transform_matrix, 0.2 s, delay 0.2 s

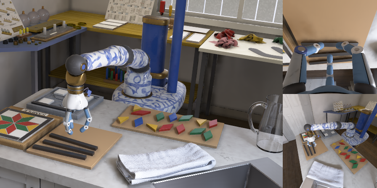R 697 -16 71, 0 0 -100, 57 82 0, 37, tips 0 -27 146, 23 14 146, -23 13 146. Base. Camera 1986 664 789, -88 -29 -36, -34 94 7
matrix: -0.824 0.567 0.004 0.697 0.567 0.824 -0.001 -0.016 -0.004 0.002 -1.000 0.071; gripper: 0.037; thumb: 0.000 -0.027 0.146; index: 0.023 0.014 0.146; middle: -0.023 0.013 0.146
base: 0.000 0.000 0.000

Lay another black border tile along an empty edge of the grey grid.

matrix: -0.823 0.567 0.006 0.702 0.567 0.823 0.000 -0.017 -0.005 0.003 -1.000 0.054; thumb: 0.000 -0.027 0.147; index: 0.024 0.013 0.147; middle: -0.024 0.013 0.147
